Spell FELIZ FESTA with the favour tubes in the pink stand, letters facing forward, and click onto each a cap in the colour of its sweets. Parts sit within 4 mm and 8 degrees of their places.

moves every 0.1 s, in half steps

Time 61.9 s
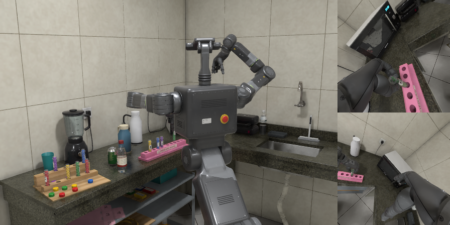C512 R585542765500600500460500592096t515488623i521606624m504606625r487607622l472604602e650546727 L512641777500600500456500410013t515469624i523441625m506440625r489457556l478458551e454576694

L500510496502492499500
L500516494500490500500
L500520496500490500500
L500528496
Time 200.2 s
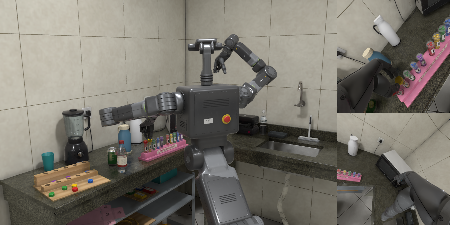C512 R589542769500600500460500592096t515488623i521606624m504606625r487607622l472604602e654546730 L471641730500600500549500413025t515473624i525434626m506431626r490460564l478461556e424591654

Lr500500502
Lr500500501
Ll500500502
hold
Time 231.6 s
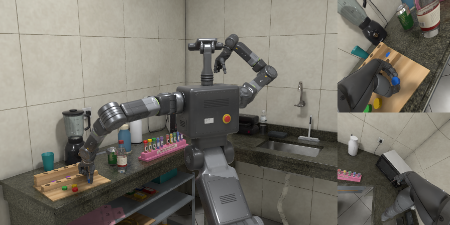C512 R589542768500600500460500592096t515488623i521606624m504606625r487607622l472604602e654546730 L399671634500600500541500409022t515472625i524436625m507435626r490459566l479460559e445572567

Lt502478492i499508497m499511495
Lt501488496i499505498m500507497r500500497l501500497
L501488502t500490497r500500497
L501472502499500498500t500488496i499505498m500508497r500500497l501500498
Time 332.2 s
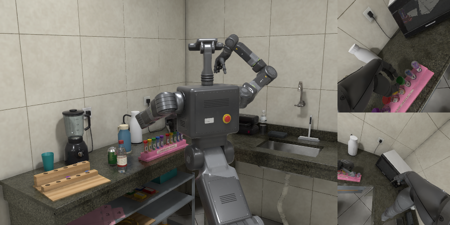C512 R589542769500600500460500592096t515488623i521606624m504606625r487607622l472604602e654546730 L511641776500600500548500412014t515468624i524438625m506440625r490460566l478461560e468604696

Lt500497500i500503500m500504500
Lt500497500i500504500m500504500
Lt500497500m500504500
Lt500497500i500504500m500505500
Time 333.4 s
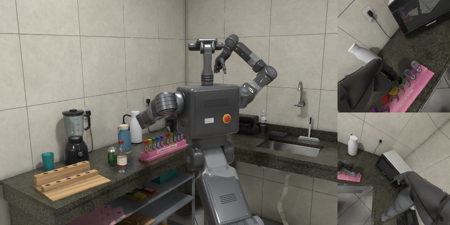C512 R589542769500600500460500592096t515488623i521606624m504606625r487607622l472604602e654546730 L511642776500600500549500413000t515458624i524449625m506450625r490460566l478461559e469605696

L498526494t504471485i496515493m498514491r500500497l501500497
L495532493r500500497
L495532493498500501500r500500497l501499498
Li496512494m498512493r500500497l501499498
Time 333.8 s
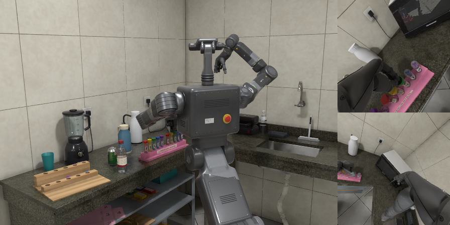C512 R589542768500600500460500592096t515488623i521606624m504606625r487607622l472604602e654546730 L511642776500600502549502413000t515455623i524452624m507452624r490460562l479460556e469606696

Lr500500497l500500498
L496532495l500500498
Lr500499497l500500498
L496528495t504475487m499510493r500500498
L499512496t502486493i498504498m500503497r500500501l500500501
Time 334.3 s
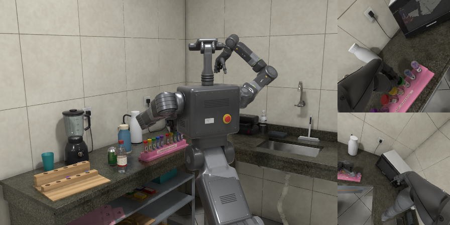C512 R589542768500600500460500592096t515488623i521606624m504606625r487607622l472604602e654546730 L511642776500600502549502413000t515455623i524452624m506453624r490459558l479460553e469606696

L500494500t500507500i500490501m500489501r500502503l500500503e503486507
L506490504t500521502i500483501m500484501r500500505l500501503
L509490505t499522503i500484501m500480502r500500504
L509492501t500516501i500487500l500500502
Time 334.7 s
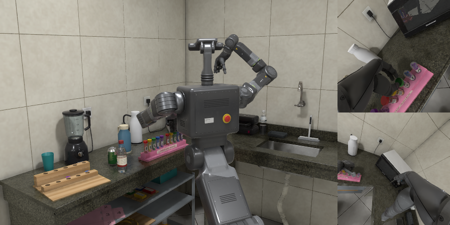C512 R589542769500600500460500592096t515488623i521606624m504606625r487607622l472604602e654546730 L512641777500600500549500413019t515471624i524437625m506437625r491460562l478461556e470604697

Lt500506500i500493500r500500502l500500502
Lr500500502
Ll500500502
Lr499500502
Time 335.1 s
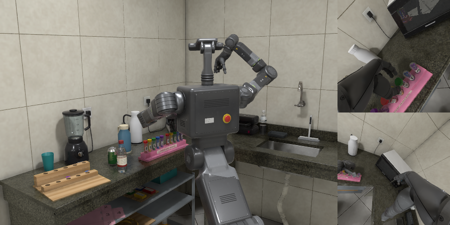C512 R589542769500600500460500592096t515488623i521606624m504606625r487607622l472604602e654546730 L513641777500600500549500413032t515477624i524430625m506430626r491460565l478461558e471603697

hold
hold
L499508496
L499518496
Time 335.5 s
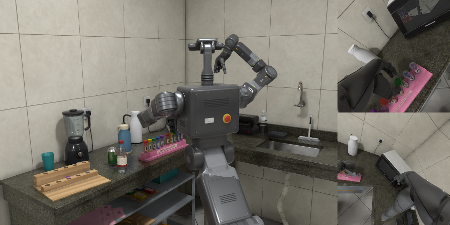C512 R589542769500600500460500592096t515488623i521606624m504606625r487607622l472604602e654546730 L513642777500600500549500413032t515477624i524430625m506430626r490460566l478460559e471604697

L499524496
L499518498
L499510498
hold
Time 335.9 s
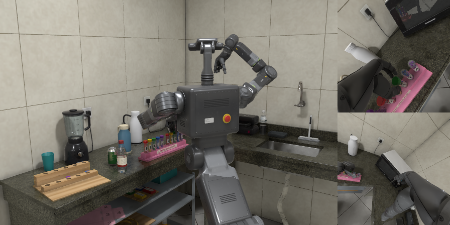C512 R589542769500600500460500592096t515488623i521606624m504606625r487607622l472604602e654546730 L512645777500600500549500413032t515477624i524430625m506430626r490460566l478460559e471605696

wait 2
Lt500495500i500505500m500506500
hold
L499498496t500495500i500505500m500506500
Lt500496500i500504500m500504500
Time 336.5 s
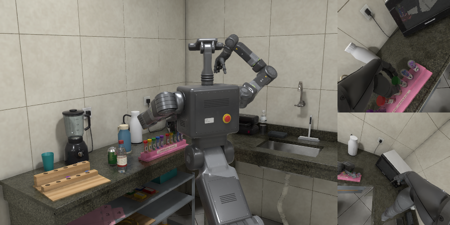C512 R589542769500600500460500592096t515488623i521606624m504606625r487607622l472604602e654546730 L513645777500600500549500413023t515473624i524435625m506435626r490460566l478460559e471606696

Lt500495499m500503499
Lt501485496i499507498m500507497r500499498l501500498
L499494498t502478492i498510496m500510495r500500497
L499488496502502499500t502482494i498508497m500508496l501499497
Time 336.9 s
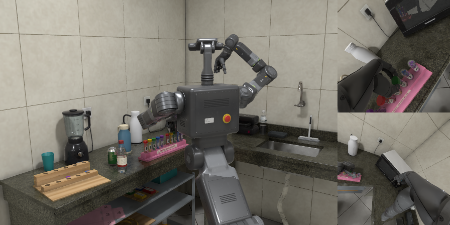C512 R589542769500600500460500592096t515488623i521606624m504606625r487607622l472604602e654546730 L512645777500600500549500413019t515470624i524437625m506437625r490460564l479460558e471606696

L499484496i498509498m500509497r500500497
L499484496t501484496r500500497l501500498
L499486496r500500497l500500498
Lt501485496i499509497r500500497l500500498
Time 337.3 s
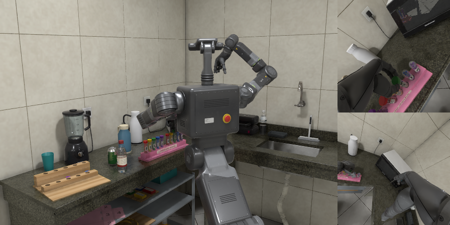C512 R589542769500600500460500592096t515488623i521606624m504606625r487607622l472604602e654546730 L512643777500600501548501412019t515471624i524437626m507437626r490460561l479460555e470605696

Lt501487496i499507497m499507497l500500498
Lt501489497i499505498m499506498r500499497l500499498
L499498498t501491498i499504499m500505498l500499498
Lr500499498l500499498
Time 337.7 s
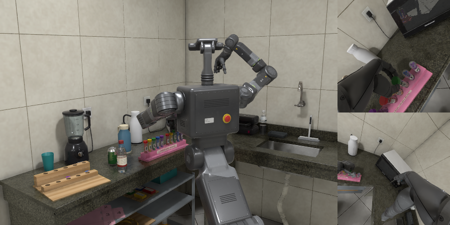C512 R589542769500600500460500592096t515488623i521606624m504606625r487607622l472604602e654546730 L512642777500600501548501413019t515471624i524437625m506437626r490459558l478459552e470605696

Lt501490497i499505499r500499499
hold
hold
L499502498499500498500t501490498r500499499
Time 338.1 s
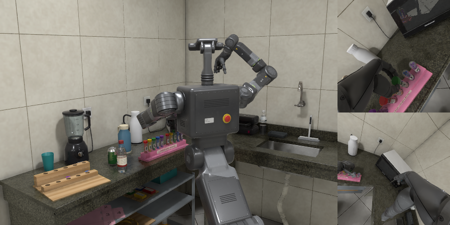C512 R589542769500600500460500592096t515488623i521606624m504606625r487607622l472604602e654546730 L512643777500600501548501412019t515471624i524437625m506437626r490459557l478458551e470605696

L499508498
L499514496t501488497r500499499
L499512496
L499506496t501489497r500499500
